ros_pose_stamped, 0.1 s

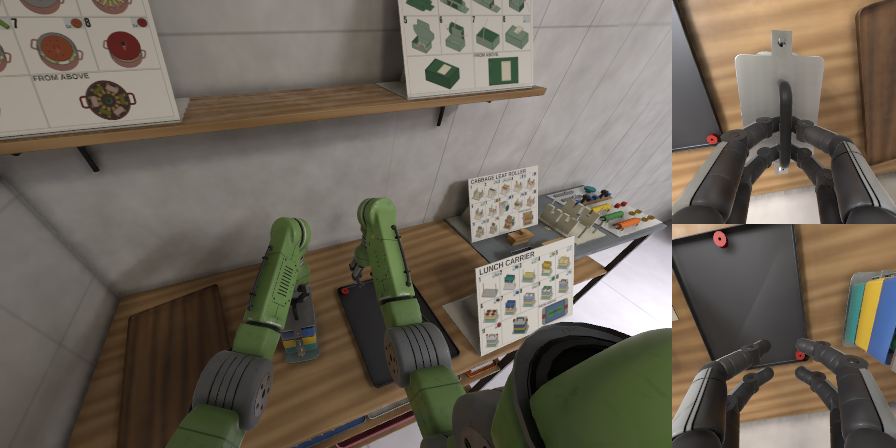R 540 -279 1061, 0 0 -100, 16 99 0, 27, tips 19 -21 147, 18 21 146, -18 21 147, -18 -21 147. L 565 -51 1040, 2 7 -100, 16 98 8, 0, tips 18 8 146, 18 -2 145, -18 -3 146, -18 6 147. Base. Camera 116 -29 1689, 72 -25 -65, -32 -95 0
right_pose: {position: {x: 0.5399, y: -0.2794, z: 1.0607}, orientation: {x: -0.079, y: -0.997, z: -0.002, w: 0.001}}
right_gripper: {position: 0.0266}
right_thumb: {thumb_x: 0.0186, thumb_y: -0.0212, thumb_z: 0.1466}
right_index: {index_x: 0.0184, index_y: 0.0214, index_z: 0.1465}
right_middle: {middle_x: -0.0184, middle_y: 0.0206, middle_z: 0.1468}
right_ring: {ring_x: -0.0184, ring_y: -0.0205, ring_z: 0.1468}
left_pose: {position: {x: 0.5655, y: -0.0506, z: 1.0396}, orientation: {x: 0.081, y: 0.996, z: 0.037, w: 0.008}}
left_gripper: {position: 0.0000}
left_thumb: {thumb_x: 0.0184, thumb_y: 0.0077, thumb_z: 0.1458}
left_index: {index_x: 0.0184, index_y: -0.0020, index_z: 0.1447}
left_middle: {middle_x: -0.0184, middle_y: -0.0033, middle_z: 0.1457}
left_ring: {ring_x: -0.0184, ring_y: 0.0060, ring_z: 0.1472}
base: {forward: 0.0000, left: 0.0000, turn_left: 0.000}

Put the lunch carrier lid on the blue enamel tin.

right_pose: {position: {x: 0.5396, y: -0.2793, z: 1.0608}, orientation: {x: -0.079, y: -0.997, z: -0.002, w: 0.001}}
right_index: {index_x: 0.0184, index_y: 0.0215, index_z: 0.1464}
right_middle: {middle_x: -0.0184, middle_y: 0.0208, middle_z: 0.1469}
right_ring: {ring_x: -0.0184, ring_y: -0.0207, ring_z: 0.1468}
left_pose: {position: {x: 0.5649, y: -0.0512, z: 1.0347}, orientation: {x: 0.081, y: 0.996, z: 0.037, w: 0.008}}
left_thumb: {thumb_x: 0.0184, thumb_y: -0.0123, thumb_z: 0.1348}
left_index: {index_x: 0.0184, index_y: 0.0250, index_z: 0.1267}
left_middle: {middle_x: -0.0184, middle_y: 0.0266, middle_z: 0.1257}
left_ring: {ring_x: -0.0184, ring_y: -0.0270, ring_z: 0.1252}
base: {forward: 0.0000, left: 0.0001, turn_left: 0.000}
